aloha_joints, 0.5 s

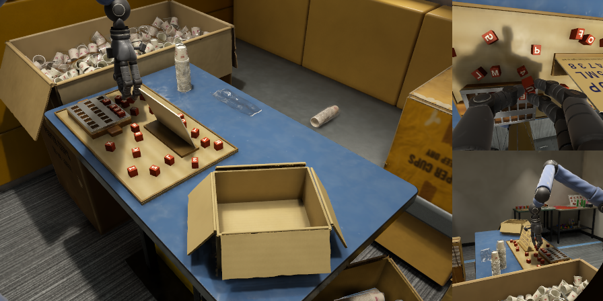R joints -33 131 13 102 -71 32 -107, 621 -614 849, -23 -4 -97, -65 -73 19, 10, tips 0 -17 176, 15 21 179, -15 10 176. Torso joints 484. Base. Camera -432 -1117 1492, 77 13 -62, 16 -99 0
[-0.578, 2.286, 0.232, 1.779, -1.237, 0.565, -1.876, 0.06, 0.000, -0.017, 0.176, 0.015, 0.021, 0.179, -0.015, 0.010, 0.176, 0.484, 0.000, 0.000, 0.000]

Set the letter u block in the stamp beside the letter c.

[-0.504, 2.090, 0.338, 1.855, -1.202, 0.487, -1.139, 0.00, 0.000, -0.010, 0.173, 0.015, 0.010, 0.175, -0.015, 0.010, 0.176, 0.484, 0.000, 0.000, 0.000]
